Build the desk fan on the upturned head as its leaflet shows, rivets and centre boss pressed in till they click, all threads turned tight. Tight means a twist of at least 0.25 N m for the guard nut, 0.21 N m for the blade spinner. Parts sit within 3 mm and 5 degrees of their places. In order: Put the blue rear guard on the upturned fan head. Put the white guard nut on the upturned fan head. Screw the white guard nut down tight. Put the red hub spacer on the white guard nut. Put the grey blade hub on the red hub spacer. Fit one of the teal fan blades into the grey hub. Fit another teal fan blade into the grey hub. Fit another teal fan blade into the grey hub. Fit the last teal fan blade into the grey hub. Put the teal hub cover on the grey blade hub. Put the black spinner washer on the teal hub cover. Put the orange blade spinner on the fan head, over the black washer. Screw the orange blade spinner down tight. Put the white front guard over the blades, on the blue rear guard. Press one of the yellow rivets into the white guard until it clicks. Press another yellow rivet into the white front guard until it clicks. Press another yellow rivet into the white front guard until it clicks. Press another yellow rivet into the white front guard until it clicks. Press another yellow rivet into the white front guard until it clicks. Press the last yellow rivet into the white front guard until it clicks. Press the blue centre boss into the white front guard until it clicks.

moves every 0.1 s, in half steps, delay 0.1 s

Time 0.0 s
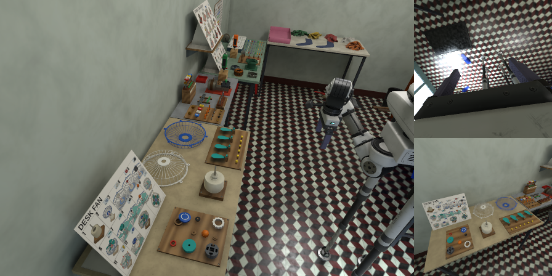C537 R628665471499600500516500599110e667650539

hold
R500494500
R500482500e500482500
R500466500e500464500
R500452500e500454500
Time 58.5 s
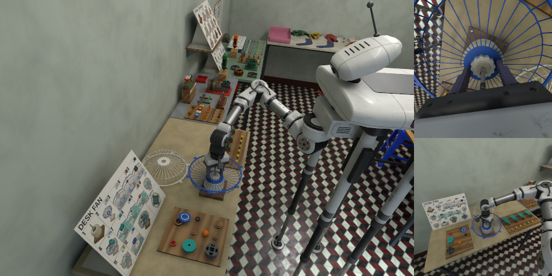C537 R523738485499600500407499463059e573656556

R497438495e508476496
R493422486500498500500e500496497
R484412472e486496486
R474416453500496500500e468488466
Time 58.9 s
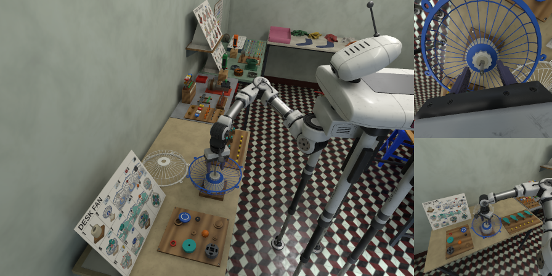C537 R522723483499600500407499463059e574653555

R465428432e445504450
R458446419501496498500e434510435
R453464412501494498500e433502421
R451478408500494500500e438496415
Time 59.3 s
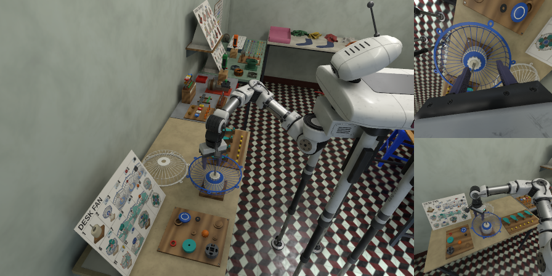C537 R514709469499600500408500460059e561653542

R451488405500494503500e443500412
R450498404500494503500
R450506404500494500500
R448512406500494500500
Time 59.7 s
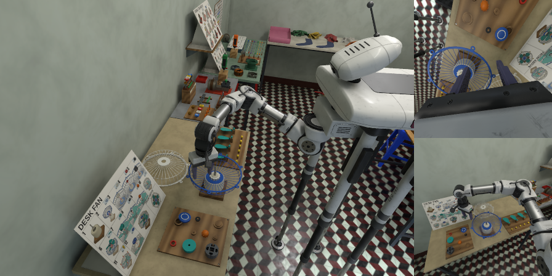C537 R504707449499600501410500456059e550654522

R448518406
R450528407500494503500
R453536409500494503500
R455546413499494502500
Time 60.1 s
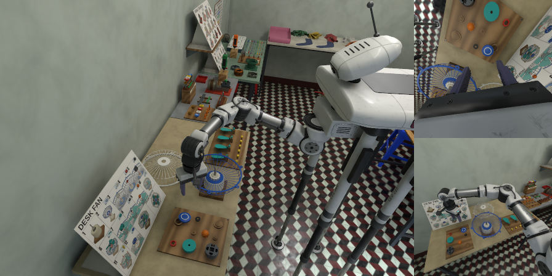C537 R493711429500600501412500452059e543658500

R455558419499494502500
R460572429499494502500
R466582438500494503500
R473592451500496503500
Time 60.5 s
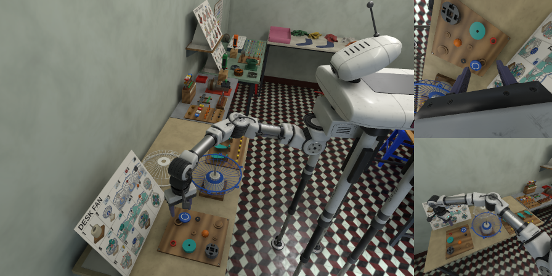C537 R485724413500600501414500449059e541668481

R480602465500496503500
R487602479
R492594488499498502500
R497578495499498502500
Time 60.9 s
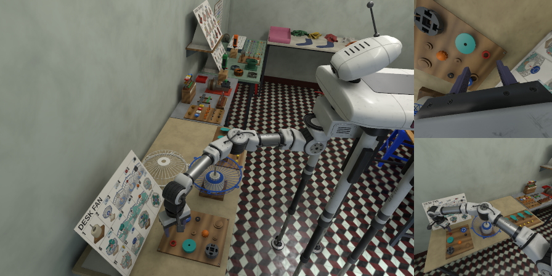C537 R481744406499600501415500447059e541679472

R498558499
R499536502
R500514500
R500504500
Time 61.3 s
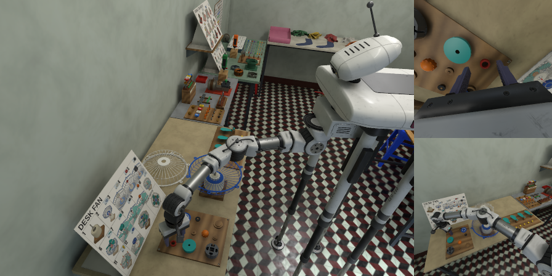C537 R480754406499600501416499446059e541684472

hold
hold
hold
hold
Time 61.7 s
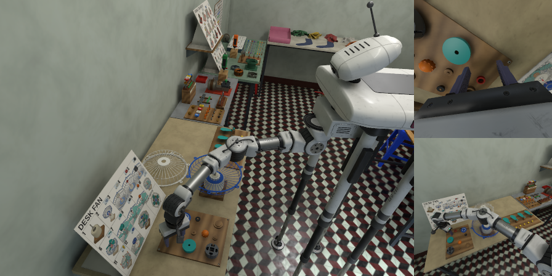C537 R480755406498600501416499446059e541684472

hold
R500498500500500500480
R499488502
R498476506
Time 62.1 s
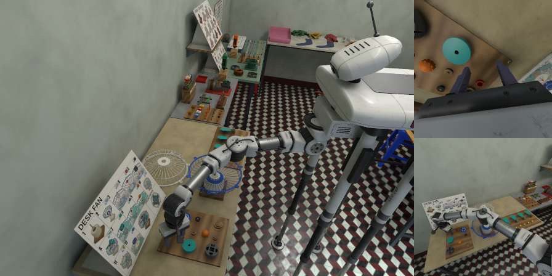C537 R480754406499600501416499446059e541683472

R493478528
R489488548
R486500561
R488510555
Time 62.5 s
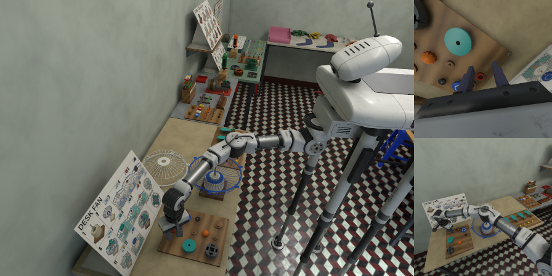C537 R479751411498600501416499446039e540681477

R491518536
R497522516
R499516504
hold
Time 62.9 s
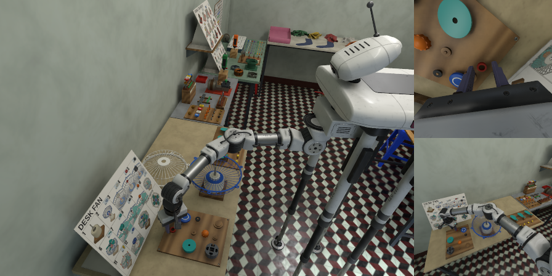C537 R478754419498600500416499446039e539682484

R500500500500502500500
hold
hold
hold
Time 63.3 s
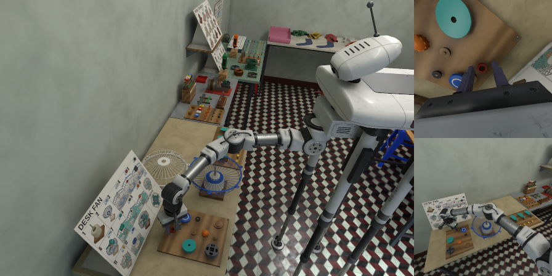C537 R477755419499600500415499447039e539683484

hold
R497500503500516500500
R498500509500536500500
R498500512500552500500
R497500513499556502500
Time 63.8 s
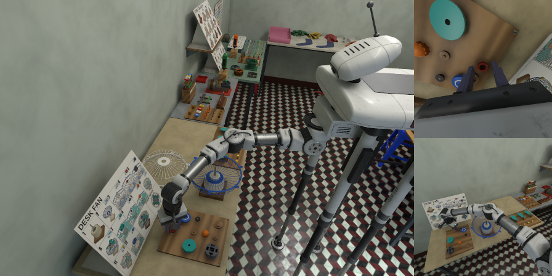C537 R477755420499600501406499467039e539682484

R497500513499552502500
R498500512500542500500
R499500504500524500500
R500500500
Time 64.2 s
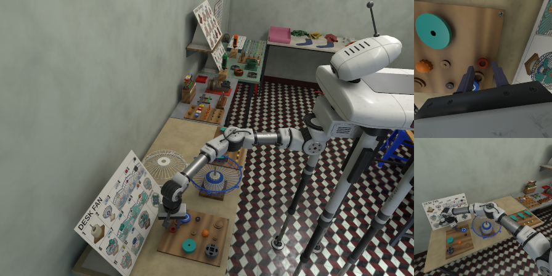C537 R477755423499600501400499495039e539682486

hold
hold
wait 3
R500502500
R500506500
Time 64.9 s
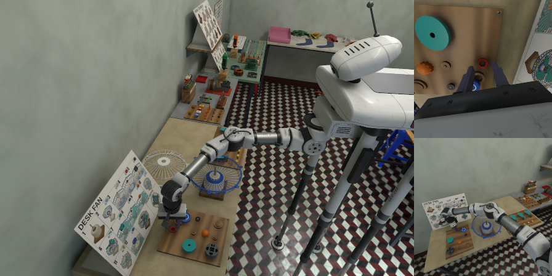C537 R477755422498600501400498496039e539682486

R500510500
R502510501
R502510501
R500510500
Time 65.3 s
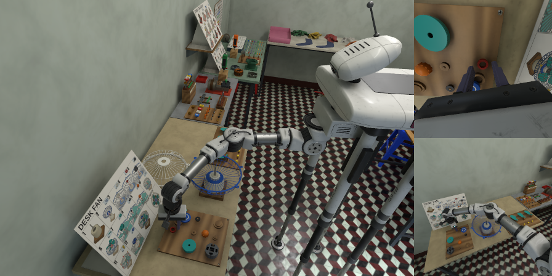C537 R477756423498600501400498496039e539683486

R500510500
R501510498
R500510500
R500510500
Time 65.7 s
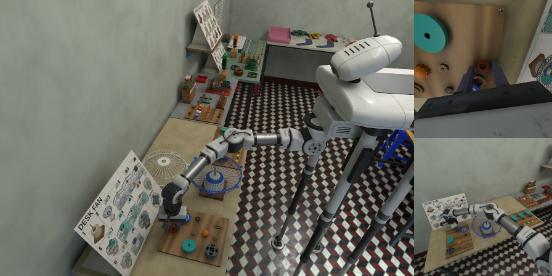C537 R477758422498600501400498496039e539684486

R500508500
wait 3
R500500500500500500461
hold
hold
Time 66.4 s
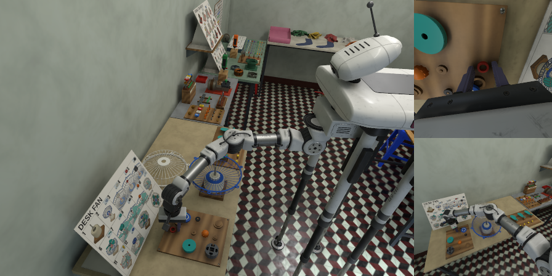C537 R477760422498600501400498496039e539684486

hold
hold
hold
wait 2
R500482500
